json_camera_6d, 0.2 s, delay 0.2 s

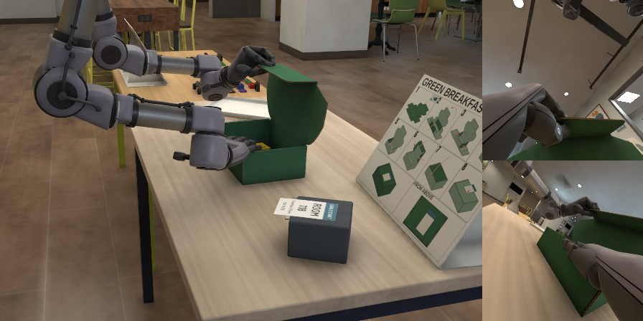R -32 33 1414, 8 66 75, 34 -73 60, 30, tips 56 104 75, 30 143 97, 5 154 102, -20 145 98, -44 122 86. L 72 -252 1522, 75 31 -59, -15 94 30, 0, tips 14 -40 124, 21 -52 126, 5 -54 125, -12 -43 55, -28 -40 51. Base. Camera 1345, 1 -94 -35
{"right": {"position": [-0.032, 0.033, 1.414], "rotation": [-0.936, -0.209, 0.284, 0.343, -0.725, 0.597], "gripper": 0.030, "thumb": [0.056, 0.104, 0.075], "index": [0.030, 0.143, 0.097], "middle": [0.005, 0.154, 0.102], "ring": [-0.020, 0.145, 0.098], "little": [-0.044, 0.122, 0.086]}, "left": {"position": [0.072, -0.252, 1.522], "rotation": [-0.648, 0.135, -0.750, -0.152, 0.941, 0.301], "gripper": 0.000, "thumb": [0.014, -0.040, 0.124], "index": [0.021, -0.052, 0.126], "middle": [0.005, -0.054, 0.125], "ring": [-0.012, -0.043, 0.055], "little": [-0.028, -0.040, 0.051]}, "base": [0.000, 0.000, 0.000]}

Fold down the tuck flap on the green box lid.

{"right": {"position": [-0.039, 0.043, 1.418], "rotation": [-0.931, -0.259, 0.258, 0.364, -0.717, 0.595], "gripper": 0.029, "thumb": [0.056, 0.104, 0.075], "index": [0.030, 0.142, 0.099], "middle": [0.005, 0.153, 0.103], "ring": [-0.020, 0.144, 0.098], "little": [-0.043, 0.119, 0.088]}, "left": {"position": [0.074, -0.228, 1.532], "rotation": [-0.666, 0.285, -0.690, 0.017, 0.930, 0.367], "gripper": 0.000, "thumb": [0.015, -0.055, 0.118], "index": [0.020, -0.040, 0.121], "middle": [0.005, -0.047, 0.122], "ring": [-0.012, -0.043, 0.056], "little": [-0.028, -0.040, 0.051]}, "base": [0.000, 0.000, 0.000]}
